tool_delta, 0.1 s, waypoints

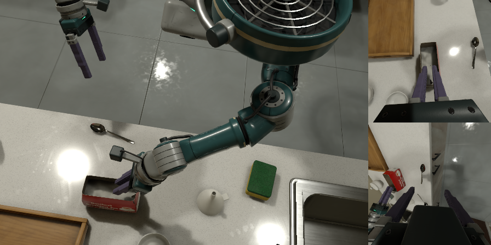R -185 770 621, 26 89 -38, 26 31 91, 80. L -99 845 313, -51 86 5, 10 0 99, 13. Camera 1854, 6 86 51, 100 -7 0

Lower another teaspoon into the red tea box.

R500500500 L503500488500499500500
